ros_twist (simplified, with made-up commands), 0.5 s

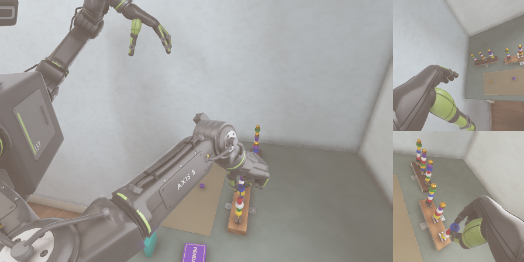R 597 -225 149, -4 17 -98, 99 17 -1, 8, tips 15 30 125, 16 62 126, 7 44 70, -9 41 62, -22 39 56. L 425 141 438, 0 0 -100, -100 0 0, 96, tips 15 12 123, 21 -106 124, 4 -106 125, -13 -107 122, -28 -104 102. Base. Camera 393 -632 544, 19 86 -47, 97 -24 -4

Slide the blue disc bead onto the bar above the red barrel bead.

right_twist: {linear: {x: -0.001, y: -0.001, z: -0.056}, angular: {x: 0.00, y: 0.00, z: 0.00}}
right_gripper: {position: 0.000}
right_thumb: {thumb_x: 0.000, thumb_y: 0.000, thumb_z: 0.000}
right_index: {index_x: -0.001, index_y: 0.003, index_z: -0.001}
right_middle: {middle_x: 0.000, middle_y: 0.000, middle_z: 0.000}
right_ring: {ring_x: 0.000, ring_y: 0.000, ring_z: 0.000}
right_little: {little_x: 0.000, little_y: 0.000, little_z: 0.000}
left_twist: {linear: {x: 0.000, y: 0.000, z: 0.000}, angular: {x: 0.00, y: 0.00, z: 0.00}}
left_gripper: {position: 0.096}
left_thumb: {thumb_x: 0.000, thumb_y: 0.000, thumb_z: 0.000}
left_index: {index_x: 0.000, index_y: 0.000, index_z: 0.000}
left_middle: {middle_x: 0.000, middle_y: 0.000, middle_z: 0.000}
left_ring: {ring_x: 0.000, ring_y: 0.000, ring_z: 0.000}
left_little: {little_x: 0.000, little_y: 0.000, little_z: 0.000}
cmd_vel: {linear: {x: 0.000, y: 0.000}, angular: {z: 0.000}}
